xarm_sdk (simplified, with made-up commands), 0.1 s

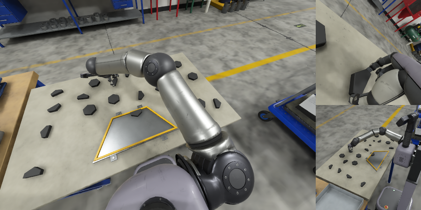R 632 55 17, 0 0 -100, 92 -39 0, 34, tips 12 7 105, 13 70 106, 5 38 53, -8 35 48. Base. Head -21 58. Camera 116 -25 471, 50 -19 -85, -36 -93 0
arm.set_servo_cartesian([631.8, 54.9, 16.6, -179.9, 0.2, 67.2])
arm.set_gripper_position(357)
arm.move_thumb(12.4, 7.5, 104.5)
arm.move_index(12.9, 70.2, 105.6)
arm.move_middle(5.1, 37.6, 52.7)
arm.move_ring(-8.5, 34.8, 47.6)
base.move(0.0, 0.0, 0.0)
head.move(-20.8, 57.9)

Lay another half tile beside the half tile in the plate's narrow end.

arm.set_servo_cartesian([622.2, 54.6, 41.6, -179.8, -0.3, 71.2])
arm.set_gripper_position(194)
arm.move_thumb(12.8, 20.4, 103.6)
arm.move_index(13.6, 58.4, 104.6)
arm.move_middle(5.1, 37.6, 52.6)
arm.move_ring(-8.5, 35.8, 46.6)
head.move(-20.7, 57.8)
